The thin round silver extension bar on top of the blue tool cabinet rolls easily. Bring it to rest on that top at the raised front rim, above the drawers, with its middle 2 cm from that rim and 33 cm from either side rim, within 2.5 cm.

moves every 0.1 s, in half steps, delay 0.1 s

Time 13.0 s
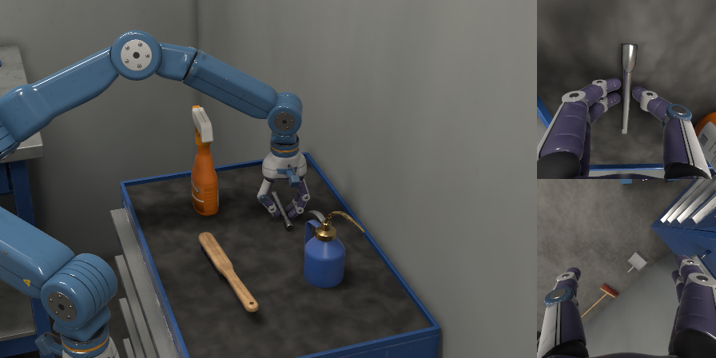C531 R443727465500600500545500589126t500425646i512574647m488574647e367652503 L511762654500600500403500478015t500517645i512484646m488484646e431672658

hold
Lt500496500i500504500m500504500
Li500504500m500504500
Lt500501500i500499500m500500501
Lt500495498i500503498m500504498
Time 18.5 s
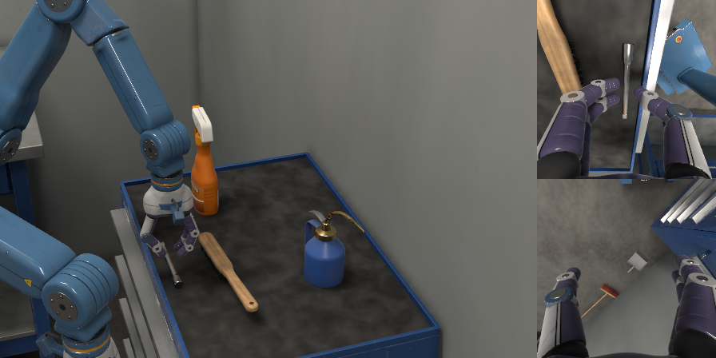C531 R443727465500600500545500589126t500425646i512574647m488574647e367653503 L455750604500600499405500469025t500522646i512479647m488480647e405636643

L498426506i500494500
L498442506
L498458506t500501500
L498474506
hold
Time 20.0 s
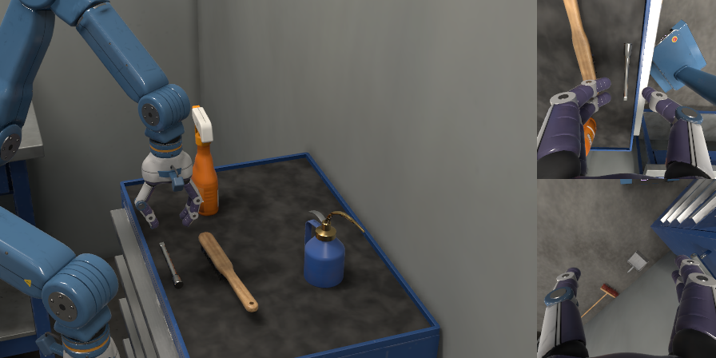C531 R443727465500600500545500589126t500425646i512574647m488574647e367652503 L455734604500600500405500469043t500531645i512470647m488470647e394631646

hold
hold
hold
hold
hold
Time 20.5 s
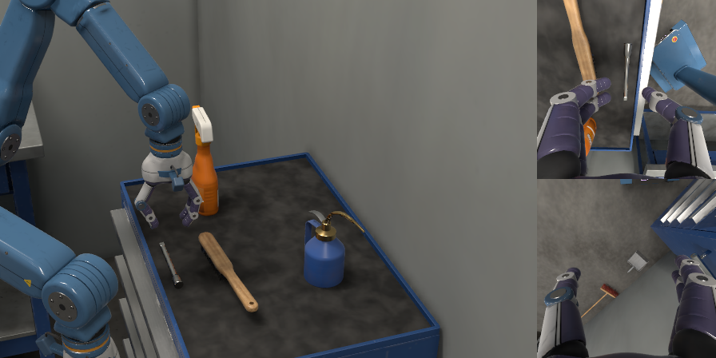C531 R443727465500600500545500589126t500425646i512574647m488574647e367652503 L455734604500600500405500469043t500531645i512470647m488470647e394631646

hold
hold
hold
hold
hold
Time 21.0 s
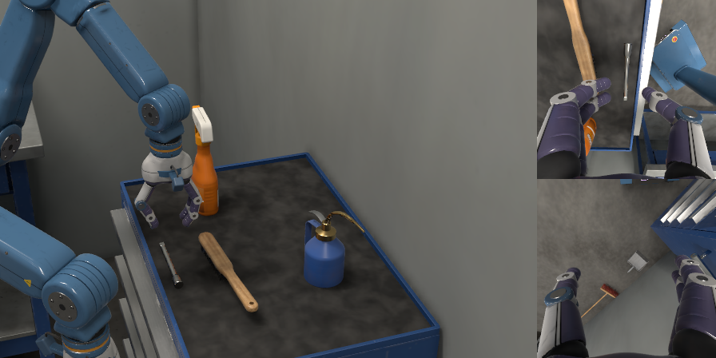C531 R443727465500600500545500589126t500425646i512574647m488574647e367652503 L455734604500600500405500469043t500531645i512470647m488470647e394631646

done
